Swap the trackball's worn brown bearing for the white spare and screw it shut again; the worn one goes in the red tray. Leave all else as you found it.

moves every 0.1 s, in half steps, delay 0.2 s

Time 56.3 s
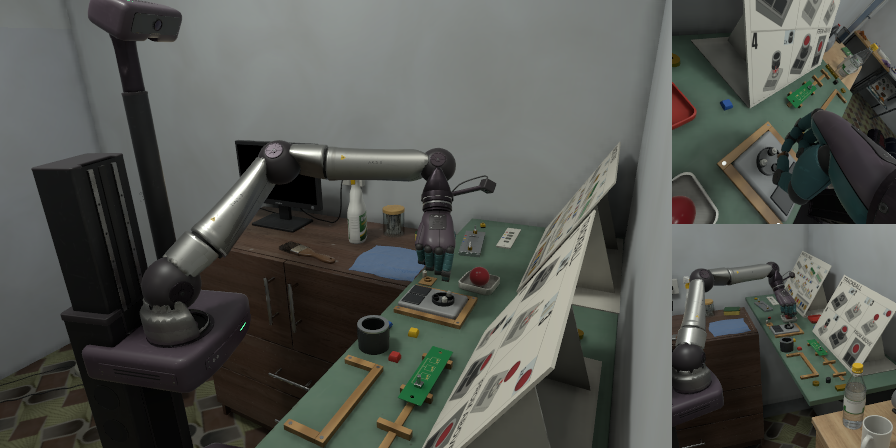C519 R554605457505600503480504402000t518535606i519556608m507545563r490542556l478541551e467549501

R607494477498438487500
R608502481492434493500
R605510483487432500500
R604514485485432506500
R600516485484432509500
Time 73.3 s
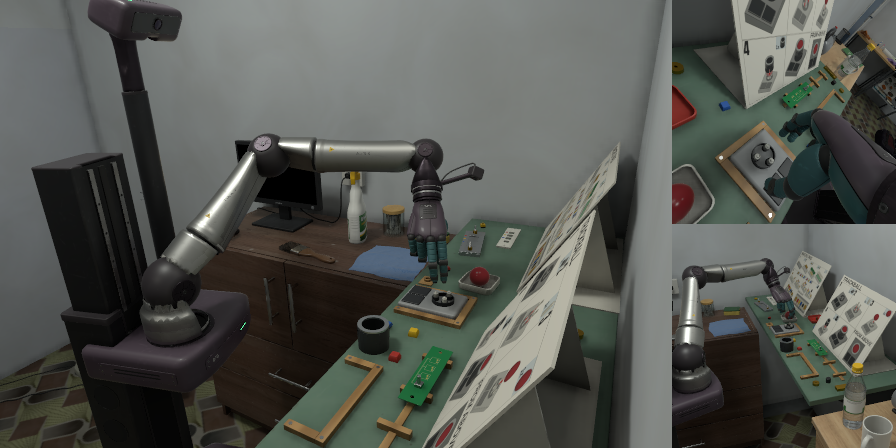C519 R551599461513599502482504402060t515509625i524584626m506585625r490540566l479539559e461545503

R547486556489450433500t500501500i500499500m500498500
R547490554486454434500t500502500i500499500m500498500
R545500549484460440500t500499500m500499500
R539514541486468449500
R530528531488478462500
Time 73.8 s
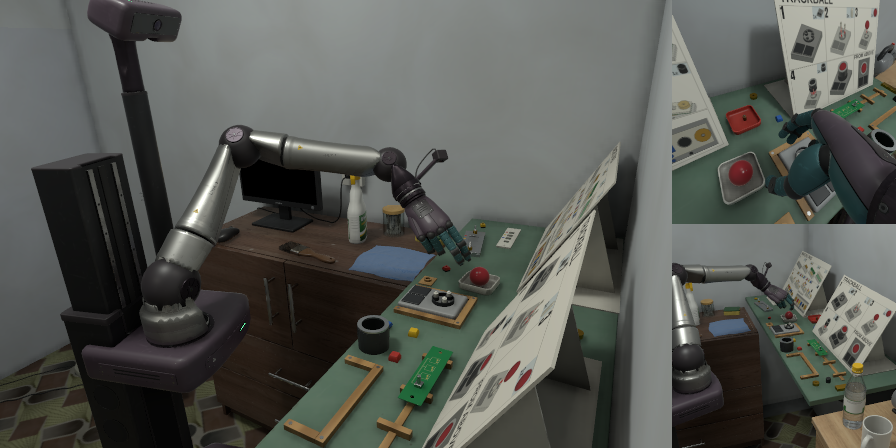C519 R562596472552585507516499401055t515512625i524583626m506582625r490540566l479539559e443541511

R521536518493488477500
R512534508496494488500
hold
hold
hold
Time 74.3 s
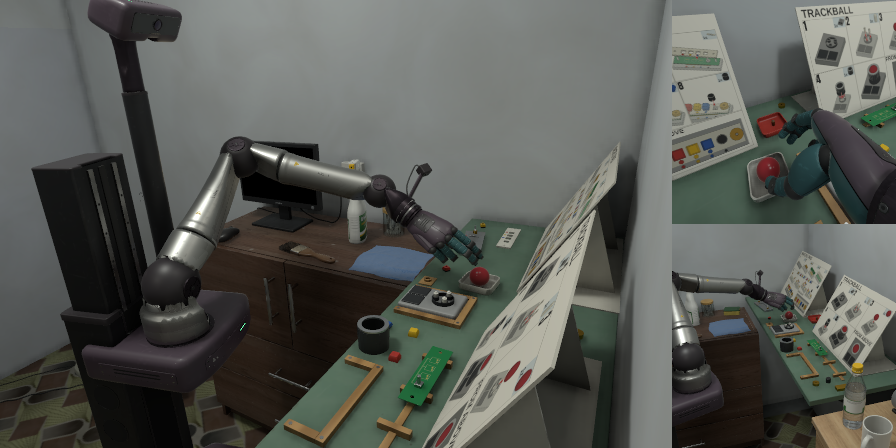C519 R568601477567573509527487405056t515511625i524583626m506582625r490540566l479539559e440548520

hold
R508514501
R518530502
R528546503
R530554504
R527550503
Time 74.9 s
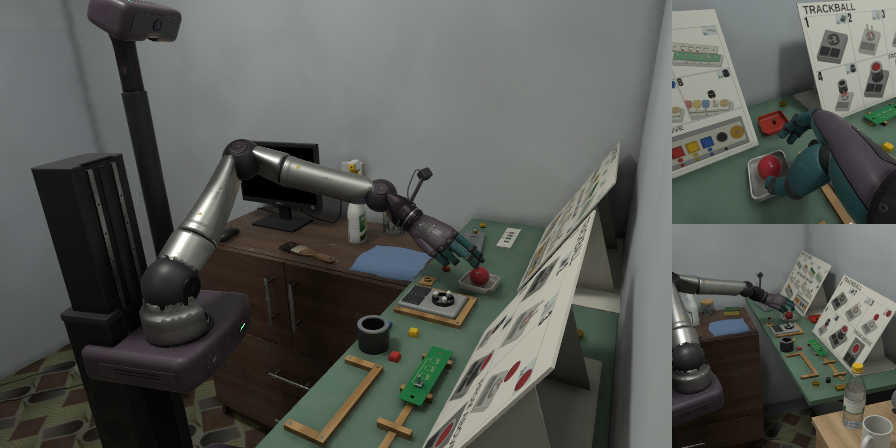C519 R569604477568573509527487405056t515511625i524583626m506582625r490540566l479539559e442551521

R521540501
R515530501
R510522501
R506514500
hold
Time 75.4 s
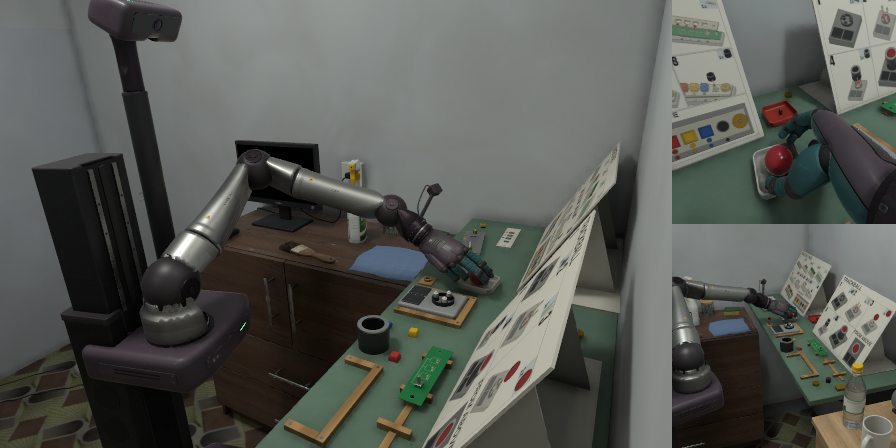C519 R575613478568573509527487405056t515511625i524583626m506582625r490540566l479539559e449558522

hold
hold
Rt500505500i500494500m500494500
Rt500511500i500488500m500488500
Rt500511500i500488500m500489500
Rt500502500i500499500m500499500
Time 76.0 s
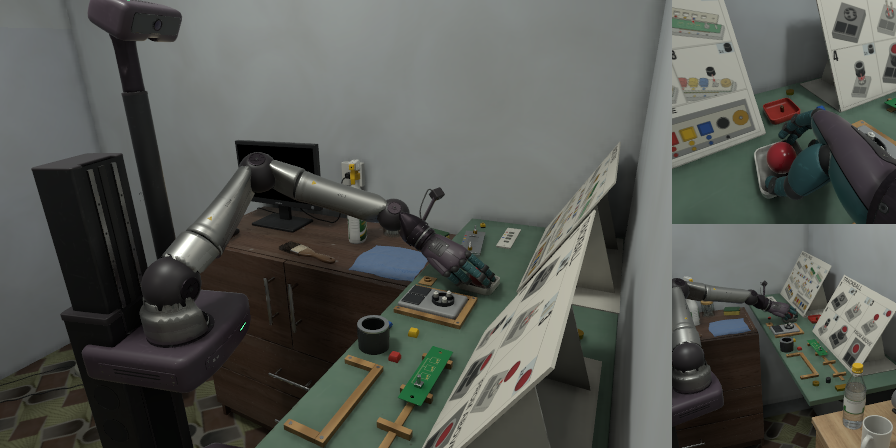C519 R576615478568573509527487405054t515512625i524581626m506581625r490540566l479539559e450559522

Rt500506499i500499500m500498499r500500499l500500499
Rt500510498i499497499m500496498r500500497l501500497
R498496499t500510498i499495499m500494498
R496486499t501511498i499493499m500492498r500500497l501501497
R496474499r500500497
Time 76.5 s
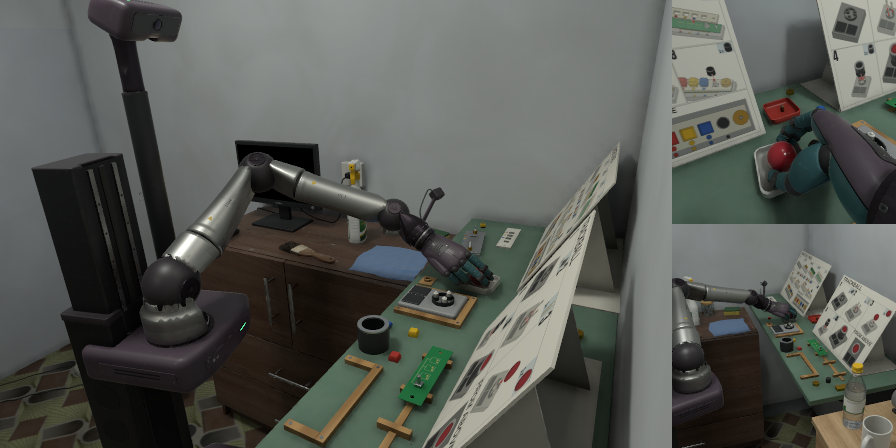C519 R576615478568573509527487405039t515520624i524573626m506574625r490540565l479539558e450559522

R496456499l500500498
R497442497t501512498r500500497l500500498
R487432487501504498500
R472428476501510498500i500495499r500501497l500501498
R447438457499520496500
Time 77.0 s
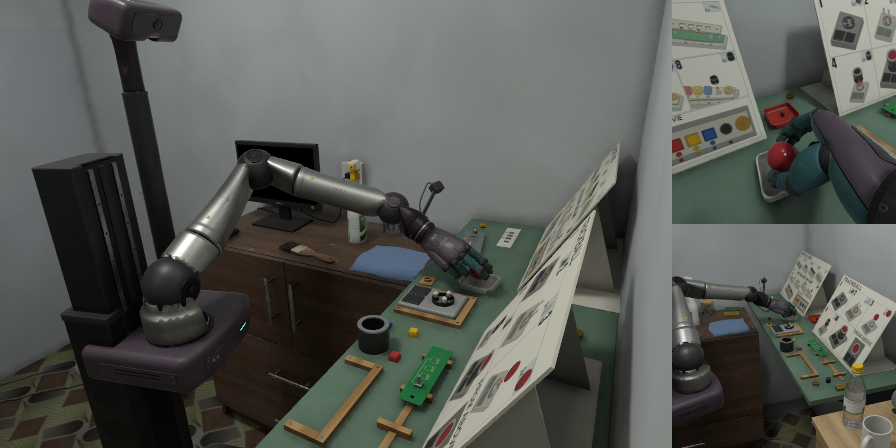C519 R576610478568573509527487405038t515520624i523572626m506573625r490540560l479540554e449556521

R424454438499530491500
R405476424499536489500r500501499l500501498
R399492419500538487500
R405512424500534487500
R421528435500530487500r499501499
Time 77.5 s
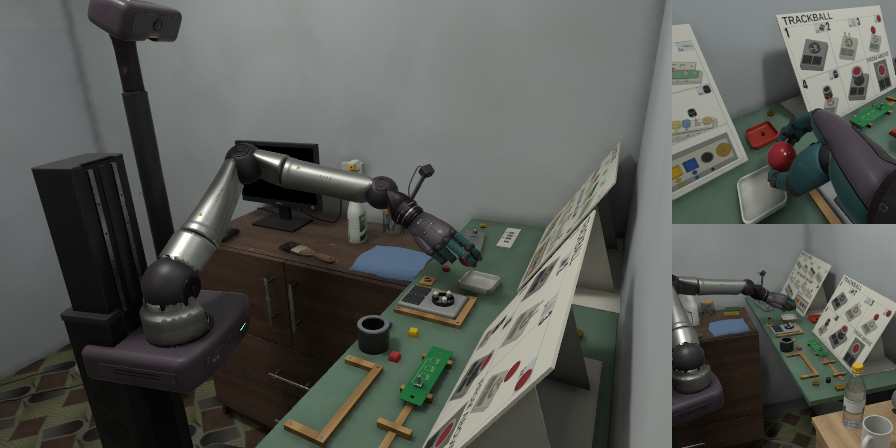C519 R566599469571570500513486402038t515520624i524572625m506573625r490541557l479541552e441554523

R446542454499520491500
R469548473499512496500
R486542487501506498500
R493532496
hold
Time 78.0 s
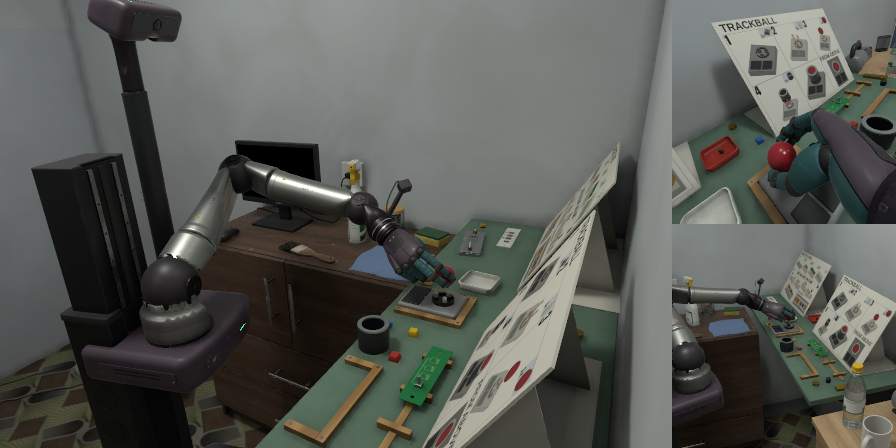C519 R551604457575565486494486401038t515520624i524572625m506573625r490542556l478542551e435562530

hold
hold
hold
hold
R498500499t500509498i499496499m500495499r500501500
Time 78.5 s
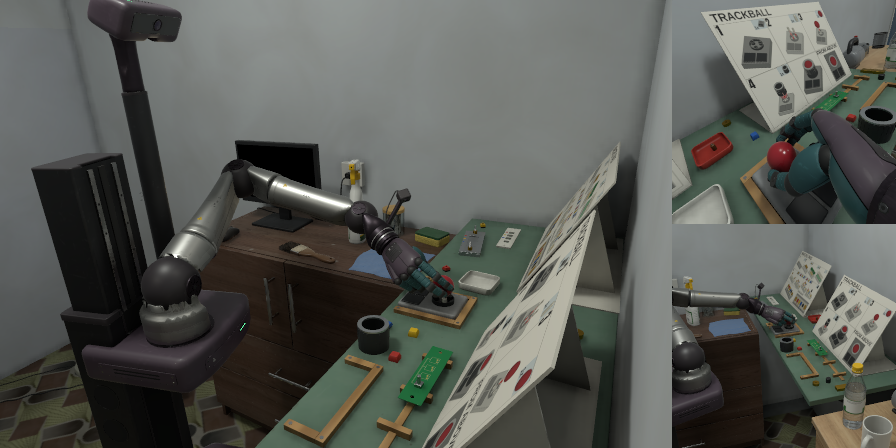C519 R551609456575565485493486401038t515520624i524572625m506573625r490542556l478542551e436565531

Rt500503500i500499500m500498500
Rt500499500i500501500m500501500r500499500
Rt500497500i500503500m500503500r500499500
Rt500495500i500505500m500505500
Rt500484500i500517500m500516500r500500503l500499503
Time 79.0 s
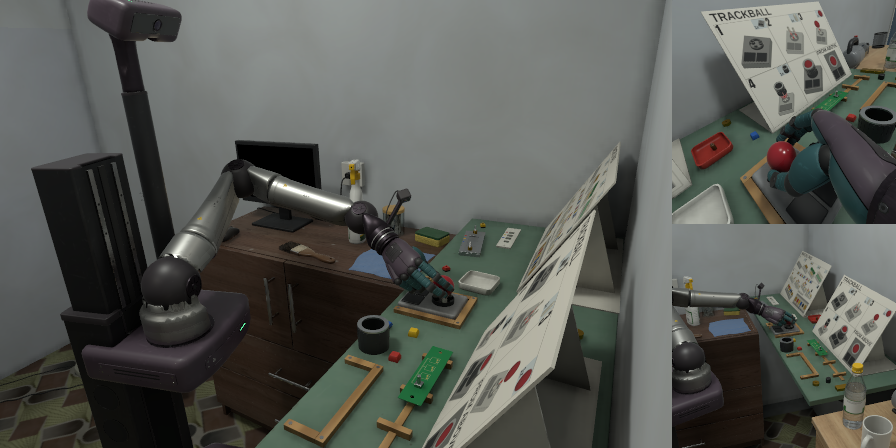C519 R551609456575565485493486401040t516519625i524573626m506574626r490542556l478542551e436565531

Rt500484500i500517500m500516500r500499504
Rr500499507l501498506
Rl500499503
Rr500500504
Rr500500502l500500502
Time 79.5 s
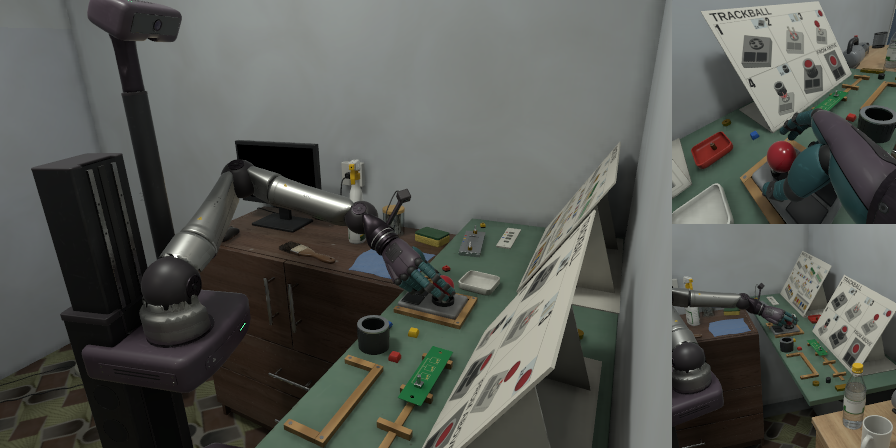C519 R551609457574565485493486401074t515502625i524592626m506591626r490541561l478540554e436565532

R496498499r500500502
hold
R496496499l501500502
R494494498
R489480501
R481466500
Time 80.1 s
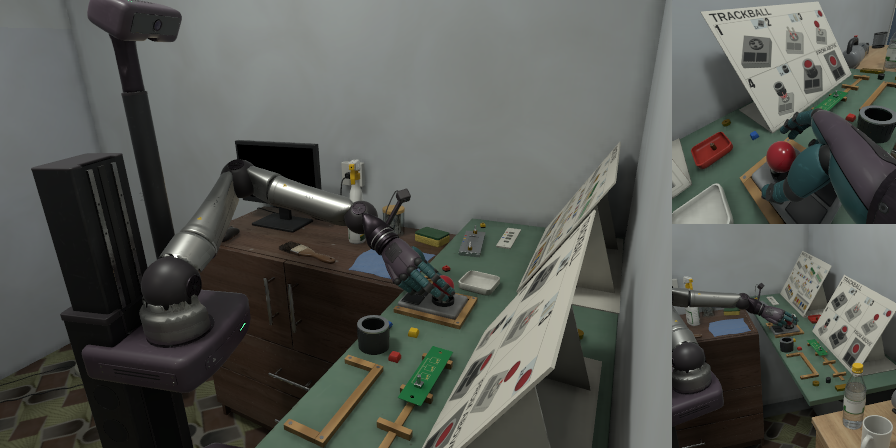C519 R551609457575565485493486401077t515501624i524592626m506592625r490541566l479539559e436565532

R473448499501502503500
R462442494504504506500
R451446477513510517500
R440454459521516530500e483396439
R432466439530524542500e502386418
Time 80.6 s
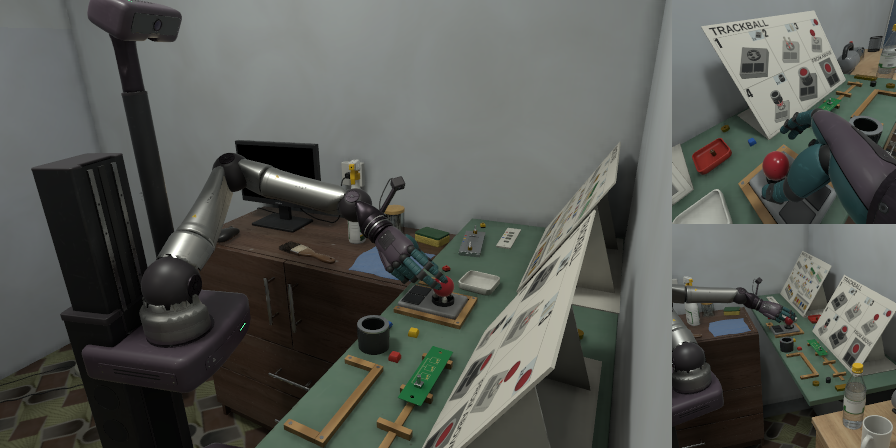C519 R546601457573567485492487401077t515501624i524592626m506592625r490541566l479539559e431560530

R428476427533530551500
R424484419534536556500
R424486417533538560500
R423486417530540561500
R424488417526540561500
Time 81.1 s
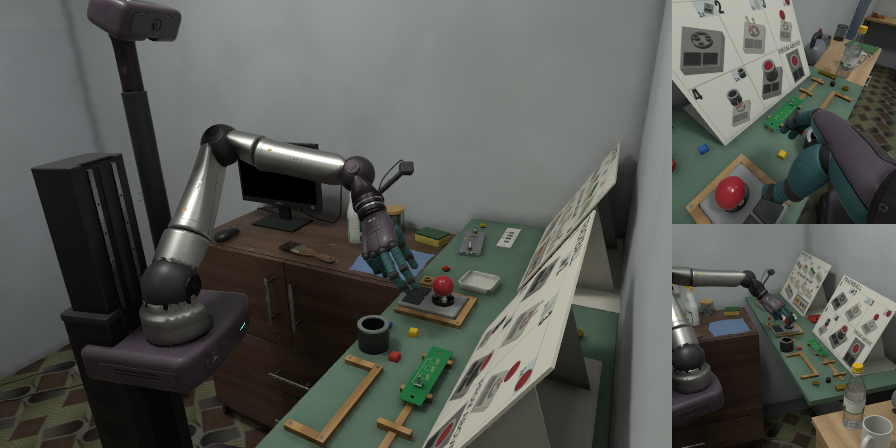C519 R531596444547588490475503403077t515501624i524592626m506592625r490541566l479539559e432540516

R429490423521538558500
R438496433517534550500
R455508451512526538500
R469516466506518525500
R483516482
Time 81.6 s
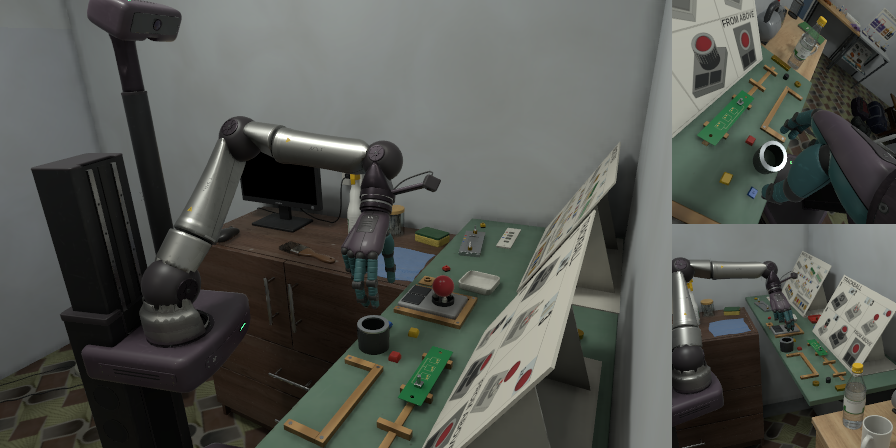C519 R516595430508600498449503414077t515501624i524592626m506592625r490541566l479539559e446535503

hold
R495502496501502503500
hold
hold
hold
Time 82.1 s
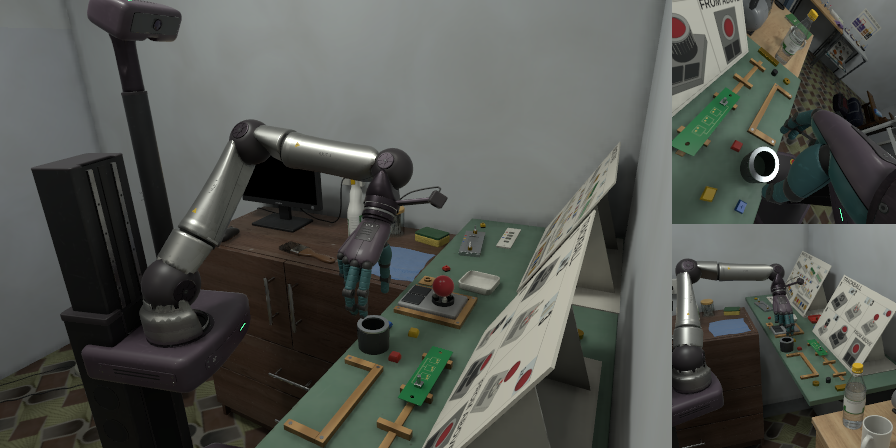C519 R513597427500600500444500417077t515501624i524592626m506592625r490541566l479539559e453537500

R498516499
R498532499
R498556499498500499500
R497568501
R497568501
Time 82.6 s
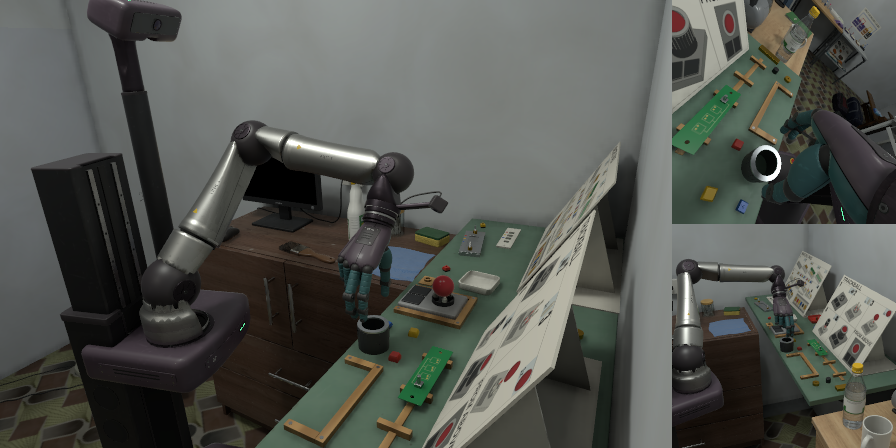C519 R513600427499600501444500417077t515501624i524592626m506592625r490541566l479539559e453537500

R498558499
R499542497
R498530499
R498516499
hold
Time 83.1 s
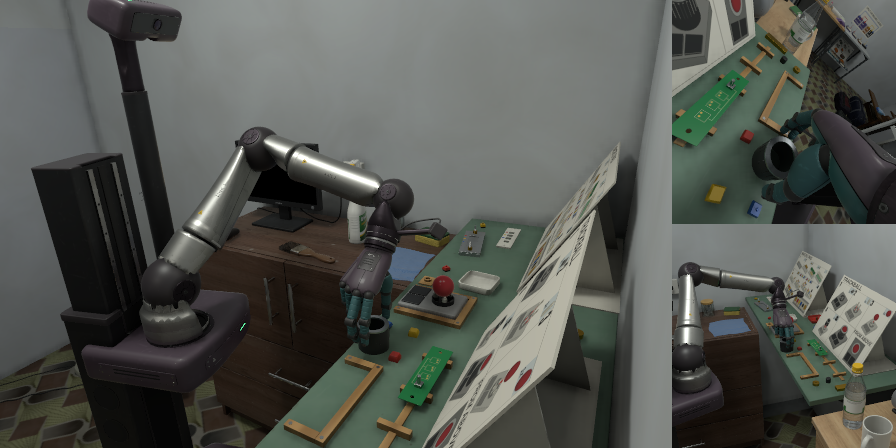C519 R513612427500600500444500417077t515501624i524592626m506592625r490541566l479539559e456541502

hold
hold
Rt500506500i500495500m500494500
Rt500512500i500489500m500488500
Rt499512500i500489500m500488500
Rt499511500i500489500m500488500
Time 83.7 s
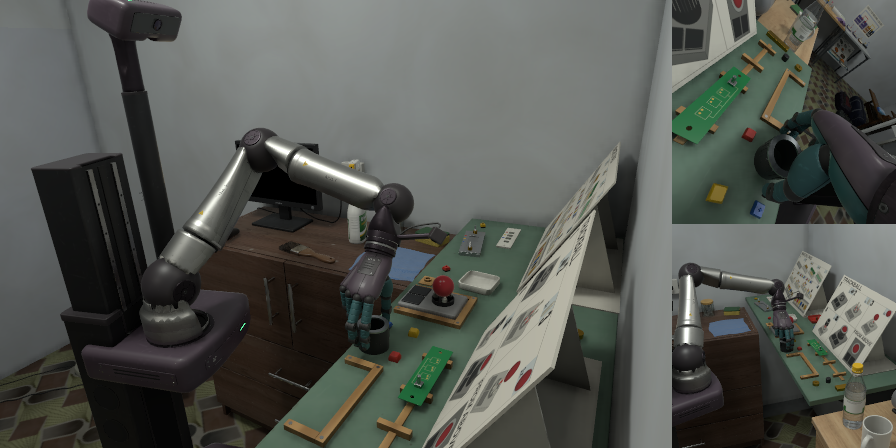C519 R513614427500600500444500417070t516504625i524589626m506589626r490541566l479539559e457542503

Rt500509500i500495500m500495500
Rt500498500i500498500m500501500
Rt501511499i499495499m500494498r500500499l500500499
Rt502525496i498488498m500487496r500500497l500500497
Rt503535492i498483497m500482495
R497488497r500500497l501500497
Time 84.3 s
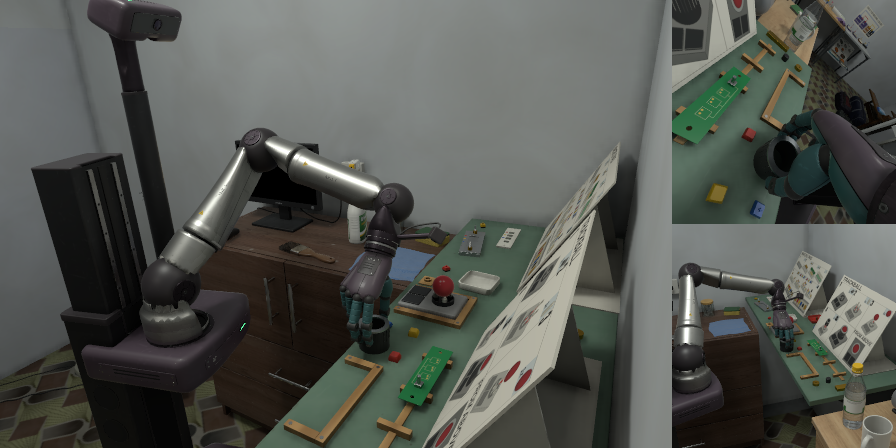C519 R513613427500600500444500417053t515511625i524579626m506580626r490541566l479539559e457542503

R497474497t502535491i498482497m500481495r500500497
R496450499l501501498
R498432499t502534491m500482495r500500497l500500498
R500420500501494498500t502532493i498484497l500500498
R501418503500488500500t502529493i498485497m500484496r500501497l500500498
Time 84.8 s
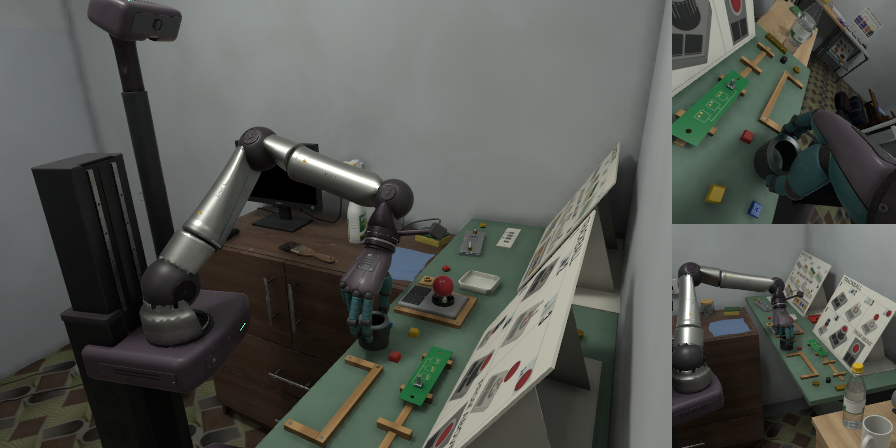C519 R513610427500600500444500417050t515513625i524578625m506579625r490540561l479540555e456541502

R508426507500468500500t501527494i499486497m500485496l500501498
R514440513500448500500t501525495i499487498m500486497r500501498
R523458518500428500500t501524496i499488498m500487497r500501498l500501499
R526474522500414500500i498489498l500501499
R530486523500406500500t502524496r499501499
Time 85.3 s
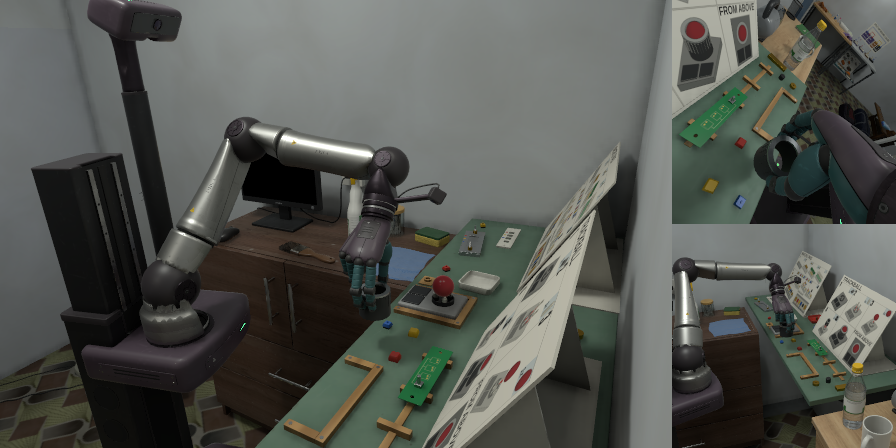C519 R515595428500600500456500410050t515513624i525577625m506578625r490541557l479541552e449534500

R532492525500400500500r499501499
R532496525500400500500t502527495i498488498
R532496525501400498500t502529494i498487498m500486496
R532498525501400498500m500485496
R531498527501398498500t502530494i499486498
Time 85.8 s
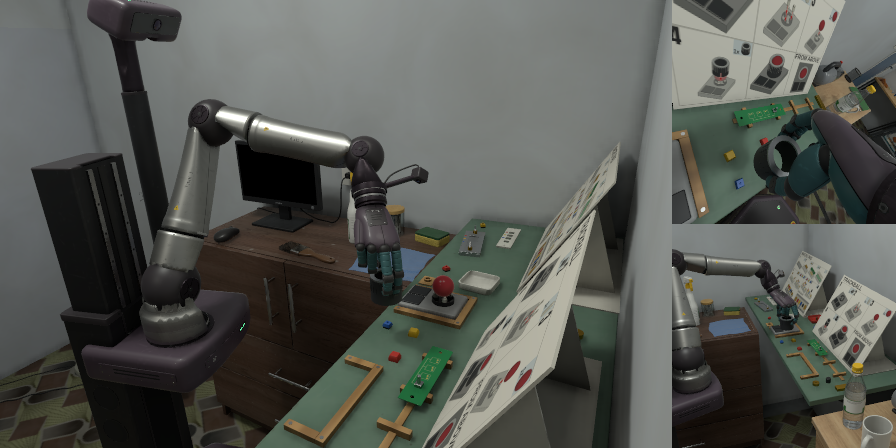C519 R521592433499600500519500402050t515512624i524577625m506578625r490543556l478542551e432523492

R531498527501398498500
R532496525499400497500
R532494525501402498500t502528494
R532494524501402498500
R530494523501404498500
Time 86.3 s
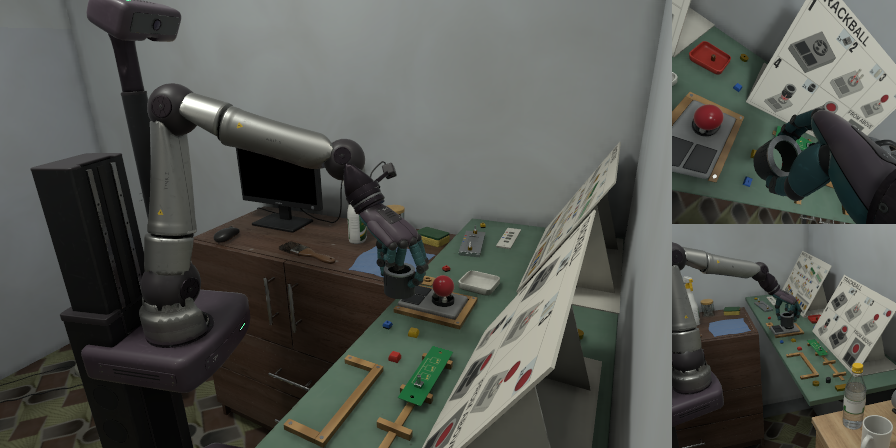C519 R528592438499600500578501438050t515513624i525577625m506578625r490543556l478542551e422514472

R531494521501406496500t502527495i498487498m499486497
R530494523501406496500
R532496524503404499500
R534496524503400499500
R536496525503398499500t502526496i498488498e594524492
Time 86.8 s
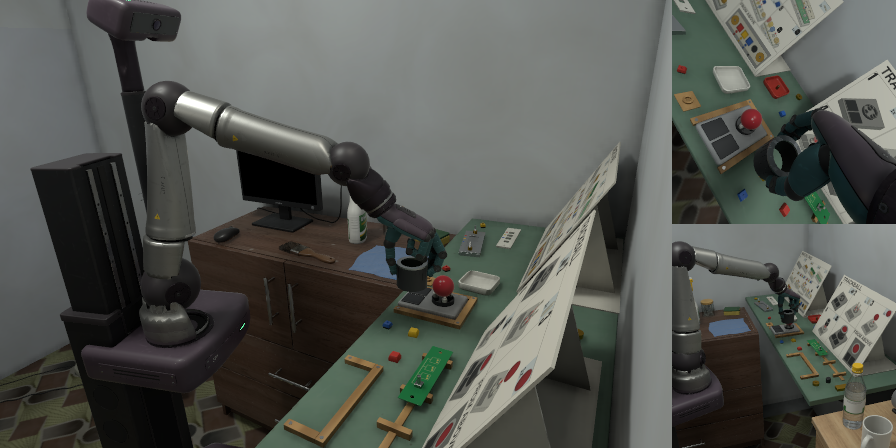C519 R534591443499600499600501500050t515513624i525577626m506578626r490543556l478542551e425513463

R535496527503398499500e603530488
R533496526503398499500e607538483
R533496526504398499500e610544476
R532498525504398501500t502527495i498487498e611552472
R532498525504398501500t502529494m501486496e611562470
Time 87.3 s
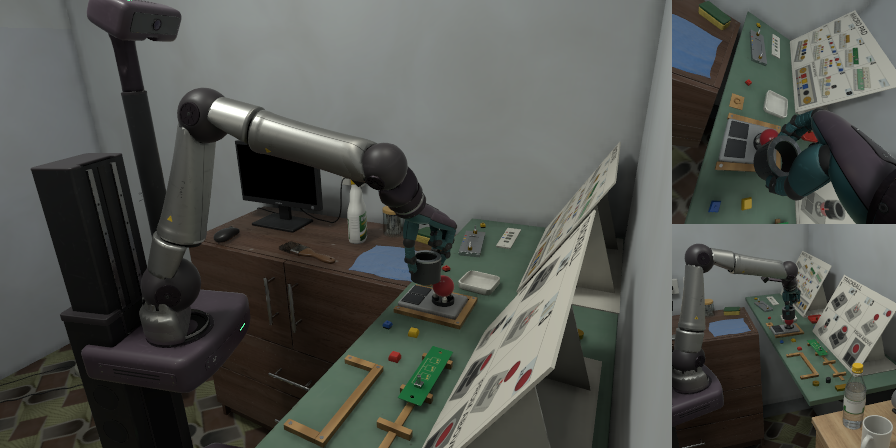C519 R541591449500600498577501564050t515513625i524577625m505578626r490543556l478542551e443518461

R532498525502400501500
R528500522502406501500
R525502519502416501500
R518510515502434501500
R511516510502456501500
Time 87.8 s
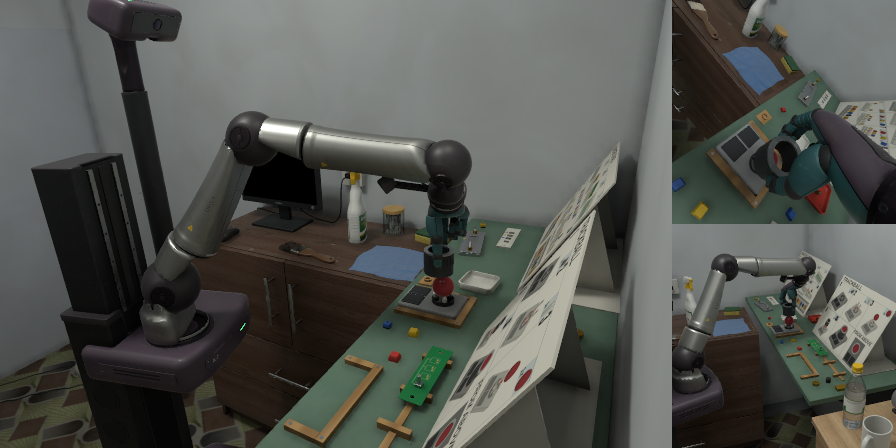C519 R549590454501600499517501599050t515513625i524577625m506578626r490543556l478542551e464530455

R505516504500476500500t502528494
hold
R498504499500496500500
hold
Rt502527495i499487498
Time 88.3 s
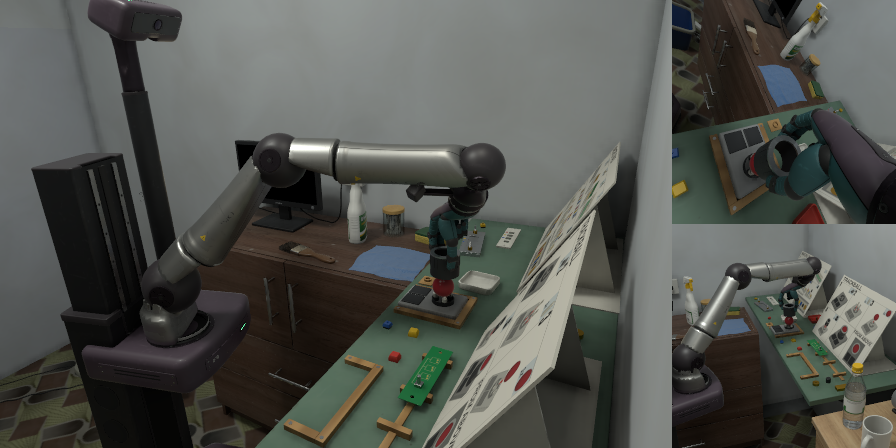C519 R551593456501600500485500599050t515513624i524577626m506578626r490543556l478542551e474538452

hold
R498502499
R496512501
R496528501499500502500
R495544503t502526495m500487497
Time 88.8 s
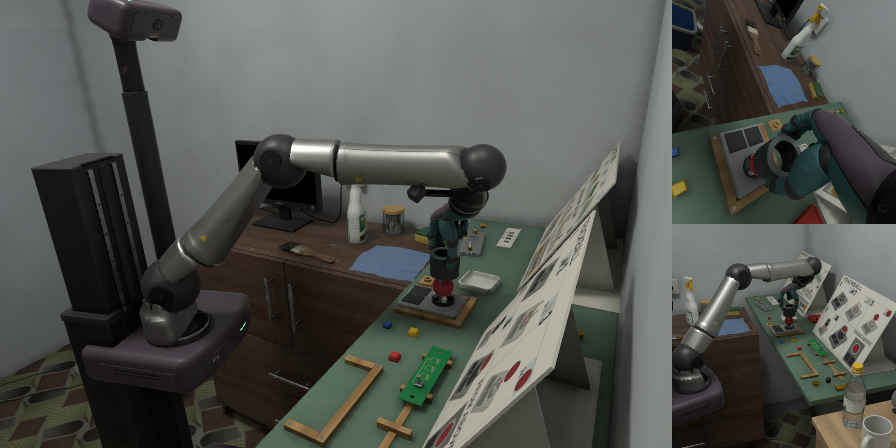C519 R551593456500600500485500599050t515513624i524577626m506578626r490543556l478542551e474538452

R496554501
R496554499
R496544499e508508507
R498532499e508508507
R498524499e506506506
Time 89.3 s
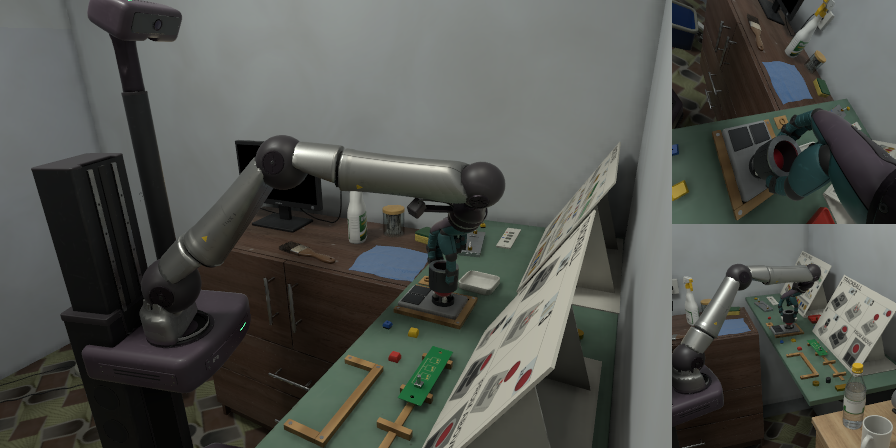C519 R551602457499600500485500599050t515513624i524577626m506578626r490543556l478542551e475539453

R499518497t502525496i498488498e506506502
R497514497
R496510499
Rt502526495
hold
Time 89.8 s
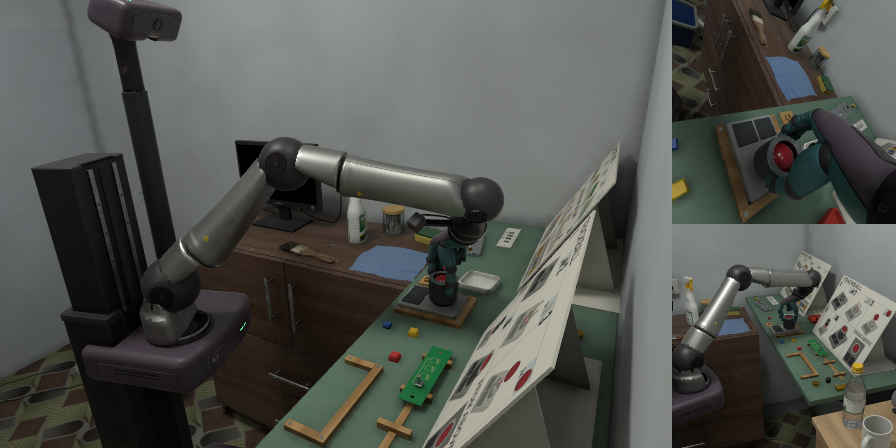C519 R551607457500600500485500599050t515513624i524577626m506578626r490543556l478542551e476540454

Rt502528495i499487498
Rt502529494m500486496
hold
Rt502528495
hold
R498500499500518500500i498487498
R498500499500544500500
R498500499500580500500
R498500499501610498500e423430535
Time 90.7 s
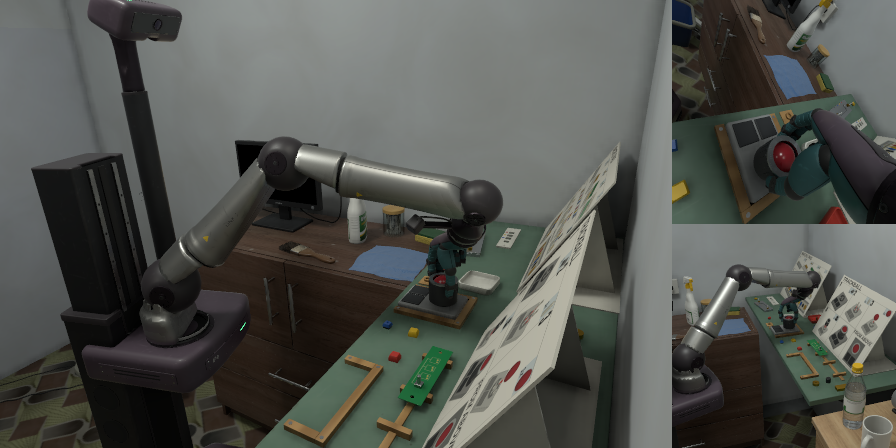C519 R551608457499600500489500599050t515512625i525577625m506578625r490543556l478542551e476540454

R498500499501630498500
R496500499501640498500
R496500499500644500500
R495500496498646499500e405456574
R495500496498640499500
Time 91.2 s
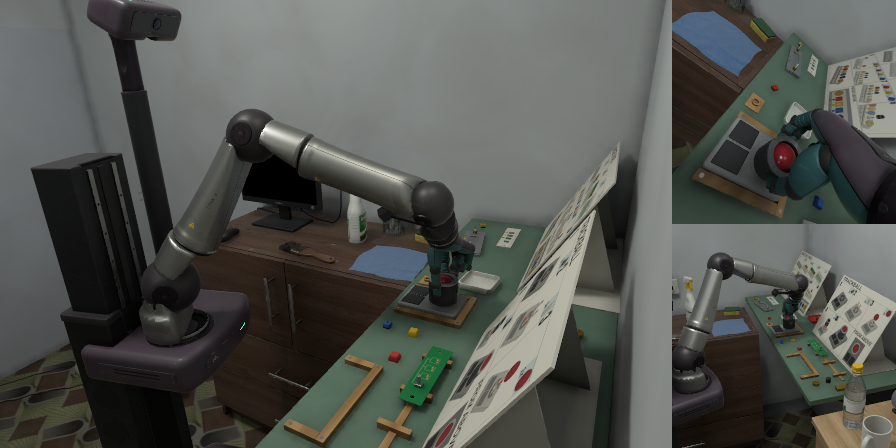C519 R551608457499600500562500578050t514512624i524577625m506578625r490543556l478542551e462528460

R495502496498634499500e439496610
R497502497499630497500t505528495i498488498
R496502499498626499500
R496502499498626499500e501598690
R497500501498632499500
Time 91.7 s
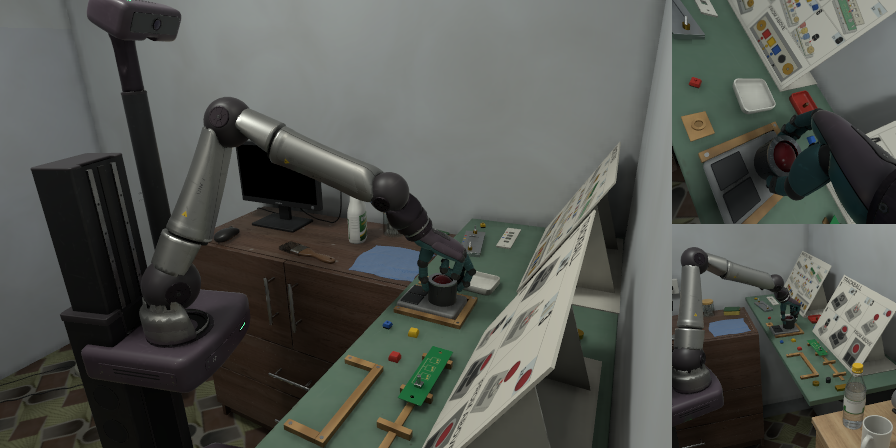C519 R551608457499600501600501495050t515513625i525577625m506578625r490543556l478542551e447523478

R497500501496638499500
R497498503496642501500t502529494i498486498
R497500501496644501500
R497500501497644501500
R497500501497640501500e609612484
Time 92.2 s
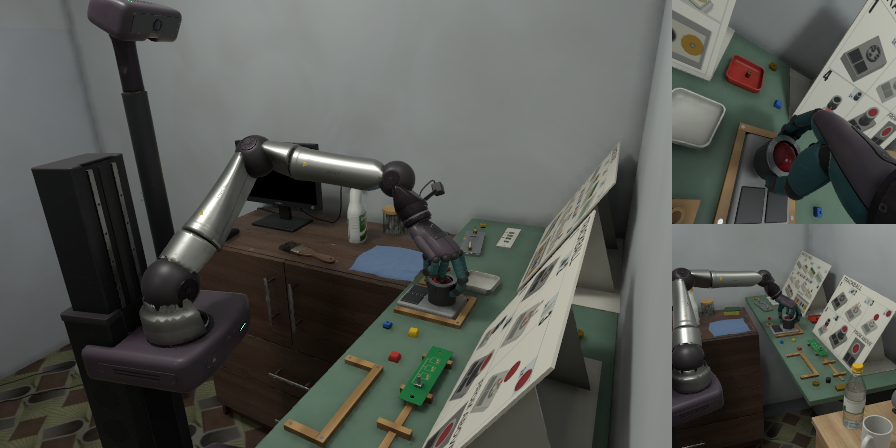C519 R551608456500600501556501417050t515513625i524577626m506578625r490543556l478542551e452547512

R497500501497622501500
R497500501497594501500
R498500499499558502500t504527495
hold
hold
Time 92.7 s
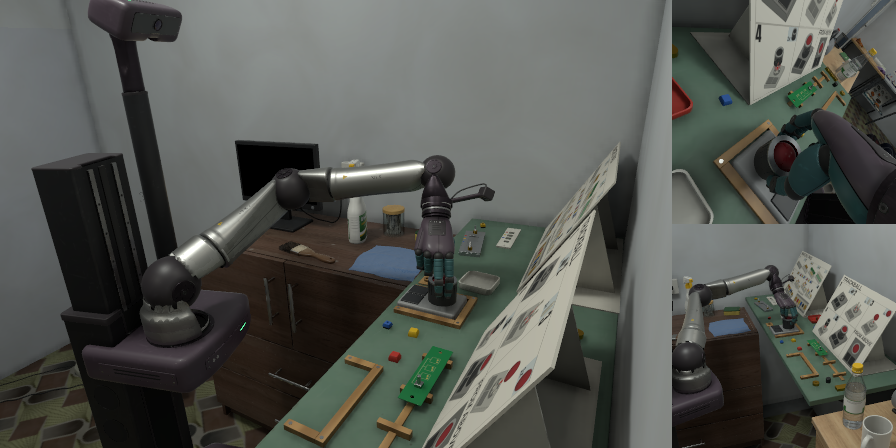C519 R551608457500600499475500403050t514513624i525578626m506579625r490543556l478542551e470568512

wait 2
Rt503519497i498490498m500490498
Rt501505500i500497500m500497500
Rt500499500i500501500m500501500
R498500499500494500500t500497500i500503500m500503500
R498500499500472500500t500495500i500506500m500505500r500500501
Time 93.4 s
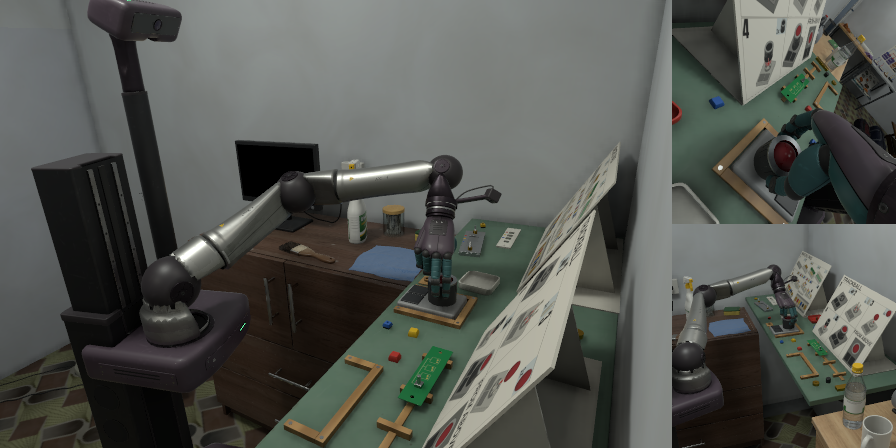C519 R551608457499600500468500405052t515512625i525579626m506580626r490543556l478542551e473569509

R498500499500444500500t500492500i499510500m500508500r500497503l500499501
R496496499501410498500t500495500i499507500m500506500r500498506l501498505e424458550
R496496499501384498500t500499500i499502500m500502500r500499504l500499504
R496496499501368498500r500500503l500499502
R495498496498360499500r500500502l501499504
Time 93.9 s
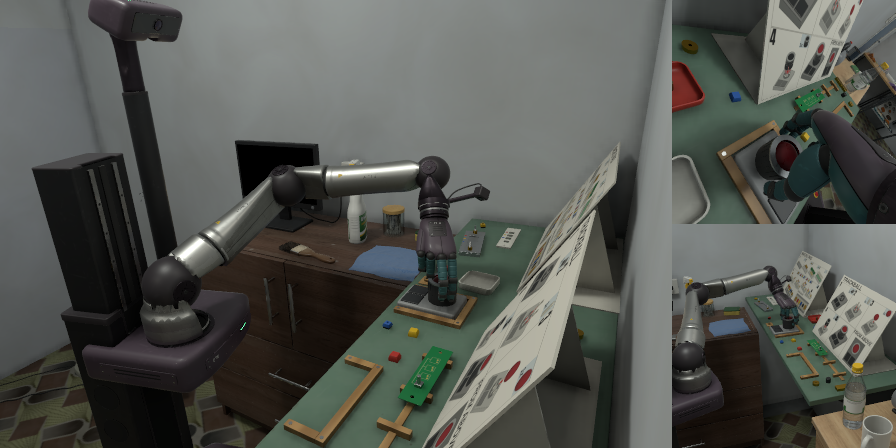C519 R551609457499600501500501400069t515505625i524588626m506588626r490540560l478540554e468566513

R495500496498358499500l501499504
R495502496499358497500r500500502e435338381
R496500499501364498500r500500502l500500502
R496498499501368496500r500500502
R498494499501374496500r500500502e490402311
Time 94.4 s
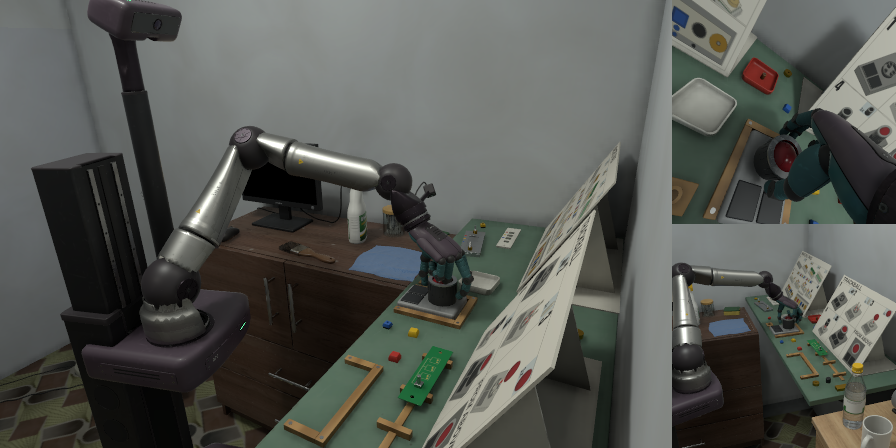C519 R551609457498600501582502443067t515506625i523587626m506587626r490540564l479539559e450541508

R498490499502374494500
R498488499502372494500
R500488500502366494500e550500388
R501490498504362495500e572524412
R501494498503358497500
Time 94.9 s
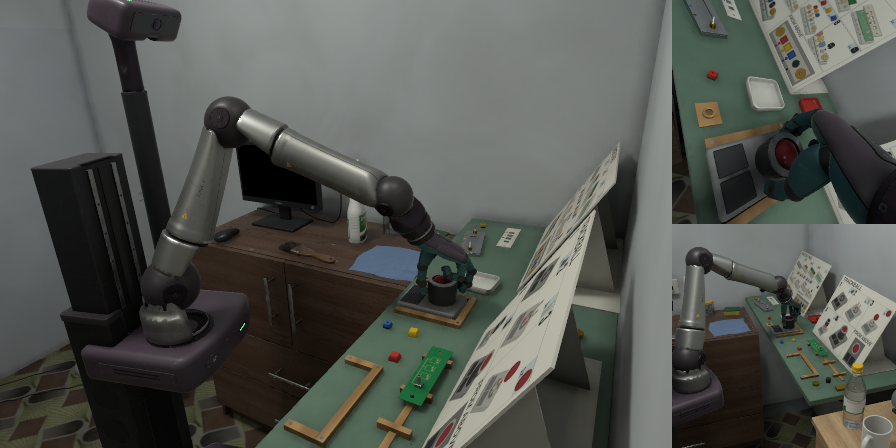C519 R551609457497600499596503528067t515506625i523587626m506587626r490540566l478539560e449522473

R499496497505356497500
R497496495504356499500
R496496494504366501500
R496496492504388501500e586576464
R496498494504418501500
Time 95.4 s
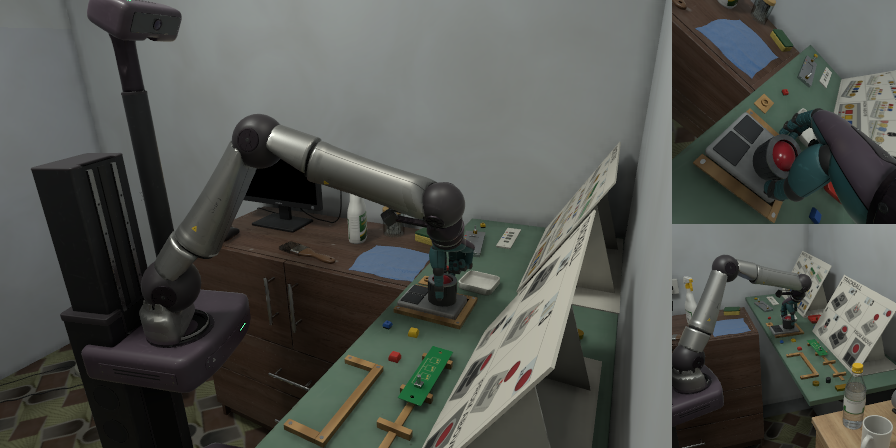C519 R551609457500600499530501595067t515506625i523587626m506587626r490540566l478539560e465530458

R496498494502452501500
hold
hold
R498498499
hold
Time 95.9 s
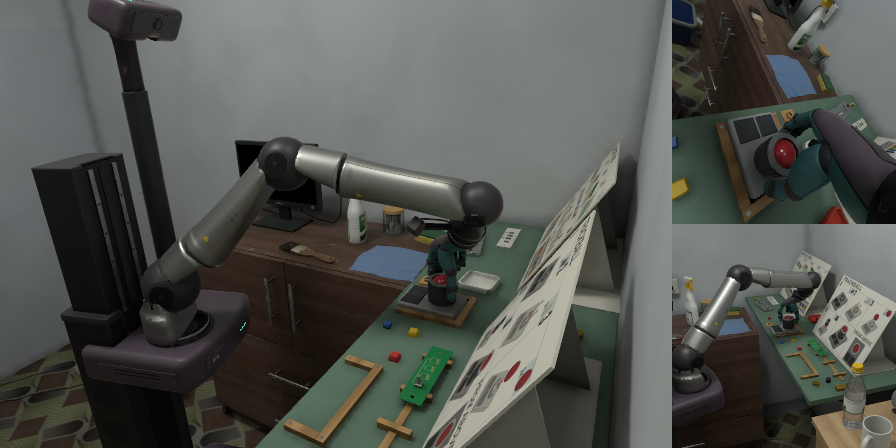C519 R551608456500600500485500599067t515506625i523587626m506587626r490540566l478539560e476540453

Rt500504500i500497500m500495500
Rt500511500i500490500m500488500
Rt500511500m500488500
Rt500504500i500495500m500499499
Rt501509499i500499499m500496498r500500499l501500499
Rt502523496i499492498m500490496r500500497l501500497
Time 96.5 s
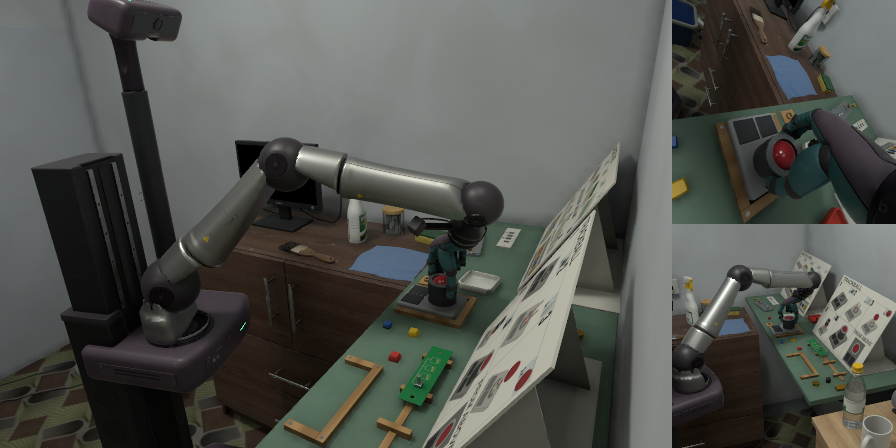C519 R551608457500600500485500599053t515512625i524581626m506580626r490540566l478539560e476540453

R496498499500504500500t503533492i499486497m500483495
R496498499500524500500r500500497l501500497
R498498499500550500500t502534491i498482497m499480495r500500497l501501497
R498498499500586500500
R498498499500614500500t503534491r500500497l500500498e420432536
R498498499500632500500t503533492i498483498l500500498
